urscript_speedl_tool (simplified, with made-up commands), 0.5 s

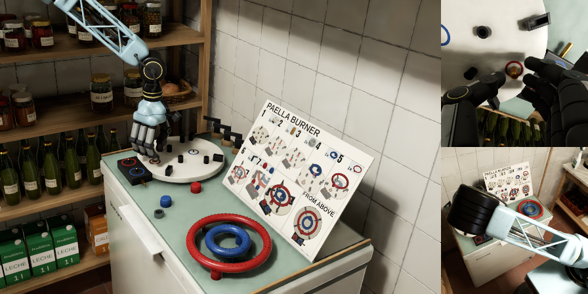R -181 685 1279, 0 100 0, -55 0 -83, 28, tips 0 -27 176, 30 24 178, 0 24 178, -30 25 178. Base. Camera 1623, 2 46 89, 100 -5 0

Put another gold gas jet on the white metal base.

speedl(in_tool([0.000, 0.000, -0.034, 0.00, 0.00, 0.00]), a=5)
rq_move(208)
set_thumb([0.000, 0.000, 0.000])
set_index([0.000, 0.000, 0.000])
set_middle([0.000, 0.000, 0.000])
set_ring([0.000, 0.000, 0.000])
set_base([0.000, 0.000, 0.000])
